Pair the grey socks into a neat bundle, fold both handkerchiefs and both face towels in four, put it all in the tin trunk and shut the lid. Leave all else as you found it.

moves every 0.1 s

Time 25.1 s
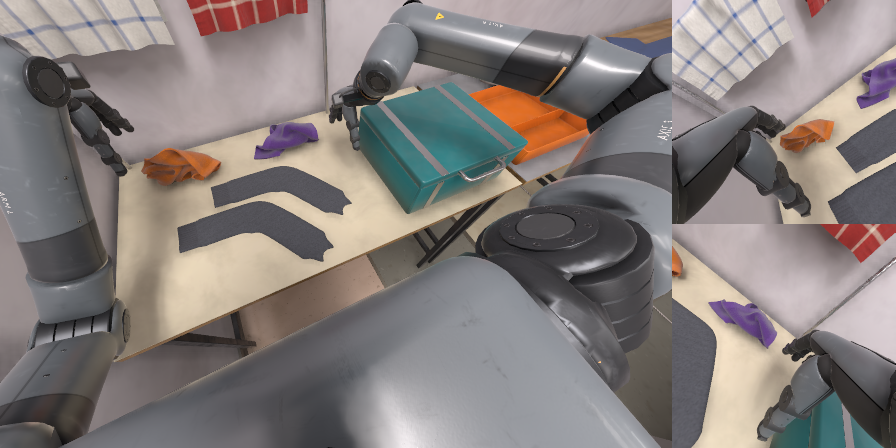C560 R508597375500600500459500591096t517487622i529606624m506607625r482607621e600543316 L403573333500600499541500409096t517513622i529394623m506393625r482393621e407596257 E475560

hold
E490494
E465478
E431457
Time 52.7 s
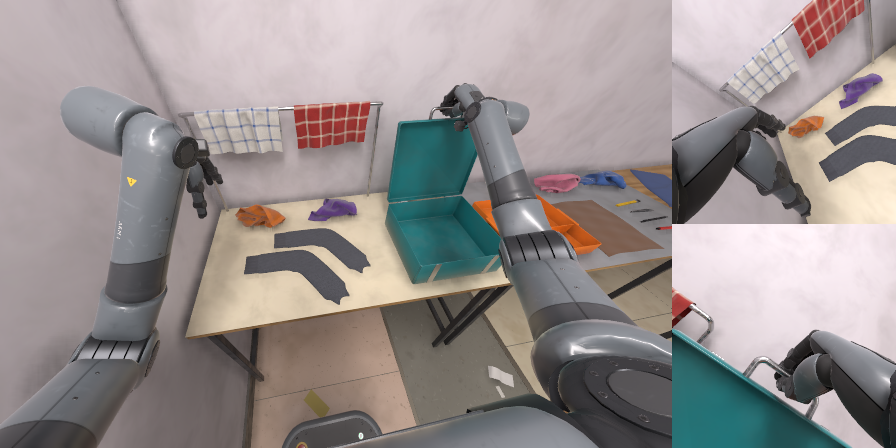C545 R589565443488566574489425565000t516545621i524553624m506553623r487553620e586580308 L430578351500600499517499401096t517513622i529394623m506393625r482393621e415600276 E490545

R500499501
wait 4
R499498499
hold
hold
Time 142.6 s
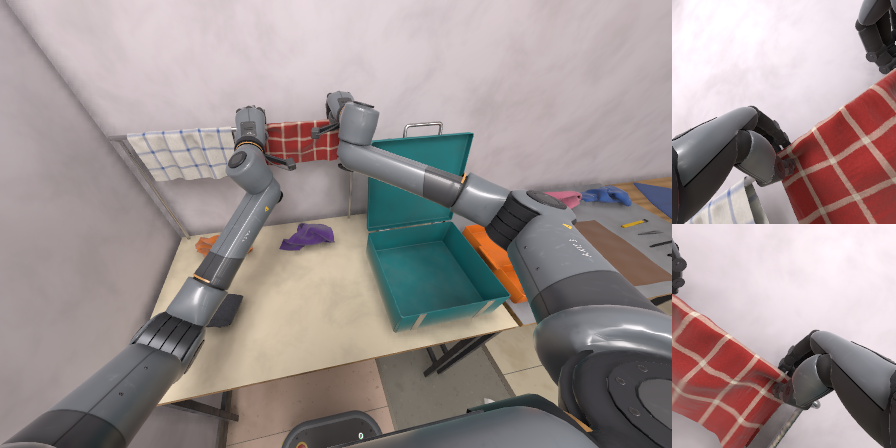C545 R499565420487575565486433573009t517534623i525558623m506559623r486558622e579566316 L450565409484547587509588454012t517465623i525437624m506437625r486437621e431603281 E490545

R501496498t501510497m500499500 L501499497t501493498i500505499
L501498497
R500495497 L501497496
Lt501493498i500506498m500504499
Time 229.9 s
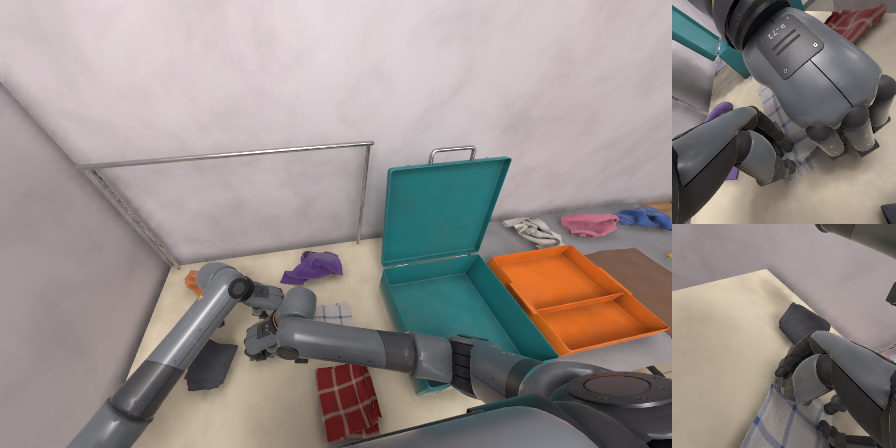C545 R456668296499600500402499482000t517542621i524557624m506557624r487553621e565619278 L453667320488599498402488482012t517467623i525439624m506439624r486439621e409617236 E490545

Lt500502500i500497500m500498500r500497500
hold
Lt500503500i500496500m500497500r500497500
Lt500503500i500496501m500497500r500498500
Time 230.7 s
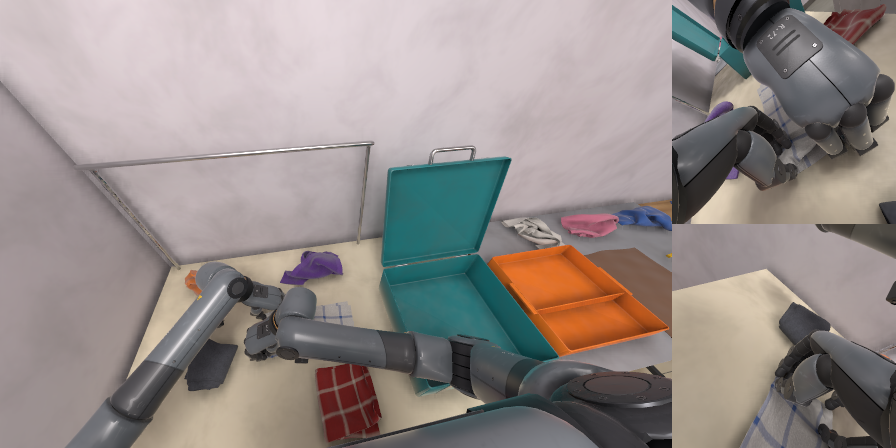C545 R456668296499600500402499482000t517542621i524557624m506557624r487553621e565619278 L453667320489599498402488482023t517473623i525433625m506433624r486433621e408617236 E490545

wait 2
Lt500503501i500496501m500498501r500498500
Lt500502500
hold
Lm500499500
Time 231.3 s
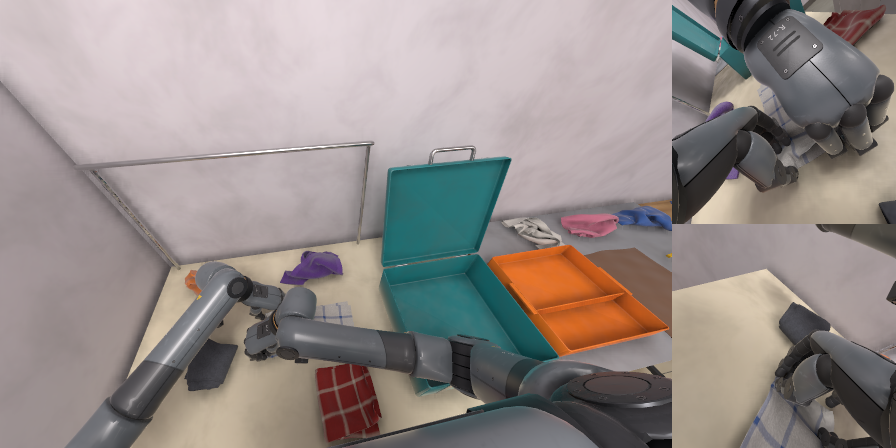C545 R456668296499600500402499482000t517542621i524557624m506557624r487553621e565619278 L453667320489599498402488482031t517476623i526428625m506430625r485430621e408616236 E490545

hold
Li500498500
Li500499500
Lt500499500i500502500m500502500r500502500
L500501499t500497500m500501500r500505500
L501501499500500499500t500499500i500502500m500502500r500502500
L502500499501500498500m500501500r500503500
L502500499501500497500t500496499i500503499m500502499r500504500
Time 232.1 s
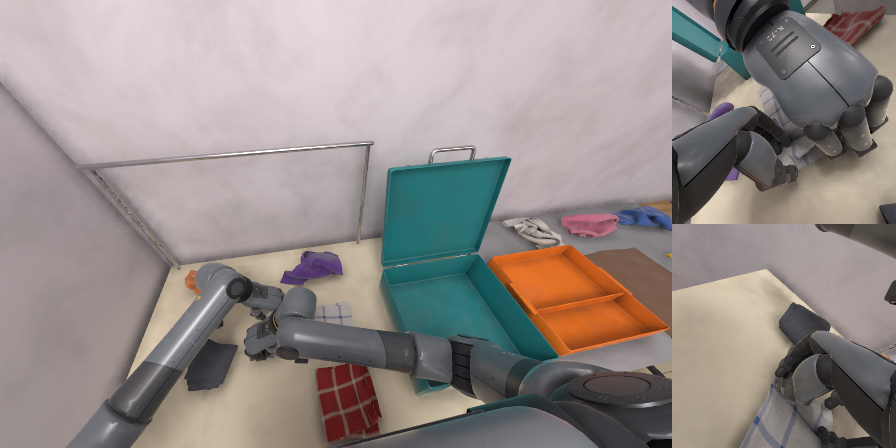C545 R456668296499600500402499482000t517543621i524557624m506557624r487553621e565619278 L453667320490599498402490482027t517475623i526430625m506432625r486433621e408617236 E490545

L501501500501500496500t500499500i500502500m500502500r500501500
L499501500501500494500t500498500m500501500r500502500
L499501499501500493500t501494499i500503500m500502500r500502500
L499501499501500493500t500501500i500501500m500501500r500500499
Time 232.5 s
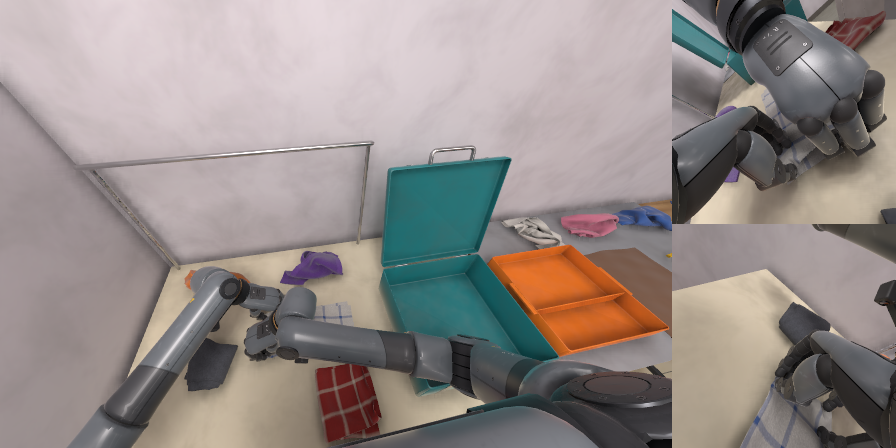C545 R456668296499600500402499482000t517543621i524557624m506557624r487553621e564619278 L454667320497600499402497482023t517473623i525432625m506433624r486436621e408617234 E490545

L499501500502500493500t500497500i500502500m500502500r500502500
L499502500501500494500t499501501r500498500
L500502500501500496500t500498500i500502500r500503500
L501502500500500497500t500493498i500505499m500502499r500503500
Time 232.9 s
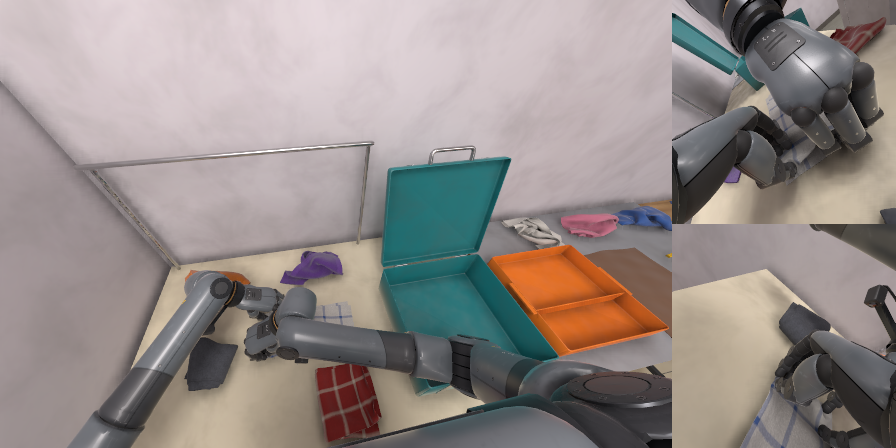C545 R456668296499600500402499482000t517542621i524557624m506557624r487553621e565619278 L454668320507600502402507482019t517470623i525435624m506435624r486436621e409617232 E490545

L501503500500500498500t501488497i499507498m500504499r500504500
L501502500500500498500t500502501i500500501m500500501r500501500
L501501500500500498500t500503501i500499500m500499500r500502500
L501501500500500498500t500499500i500502500m500501500r500502500
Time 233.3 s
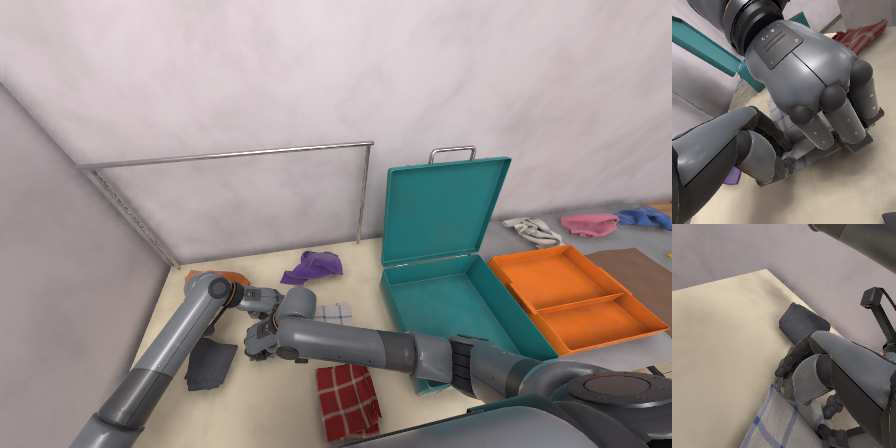C545 R456668296499600500402499482000t517543621i524557624m506557624r487553621e564619278 L454668320510599502402510482011t517464622i525438624m506437624r486440621e409617232 E490545

L501502500t501492498i500506498m500504499
L501502500500500498500
Li500503499r500502500
L501501500501500498500i500502500m500502500
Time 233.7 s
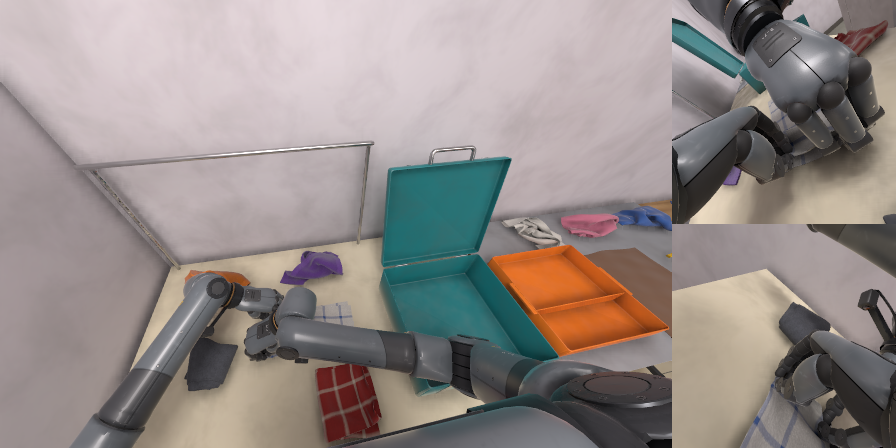C545 R456668296499600500402499482000t517543621i524557624m506557624r487553621e565619278 L455668320512599502402512482000t518458620i524443623m506440623r486442621e409618231 E490545

Li500503500r500502500
L501501500500500499500t500497500m500502500
L501501501500500498500t500496499i500503499r500502500
L501501501i500504499m500502500
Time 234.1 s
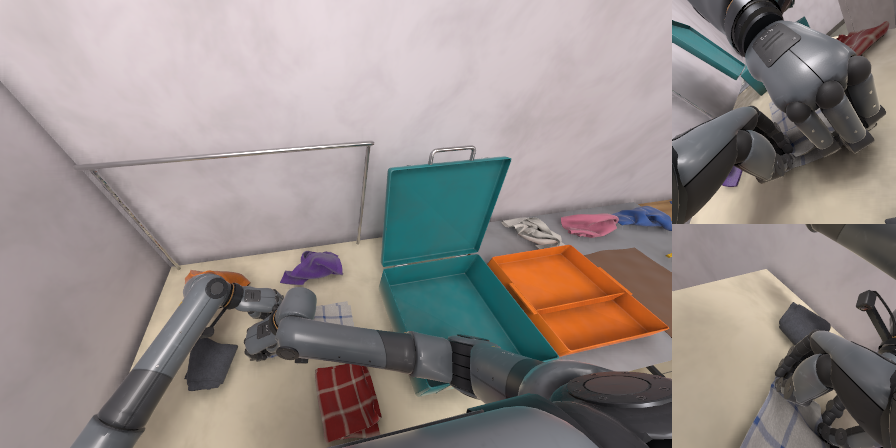C545 R456668296499600500402499482000t517543621i524557624m506557624r487553621e565619278 L455668320514599503403514482000t518458621i524443623m506442623r487444621e410618231 E490545

L501501500t500496499r500502500
hold
Lt501495499i500505499m500502500
Lm500502499r500501500
Li500506498
Lt501494498m500502499r500502500
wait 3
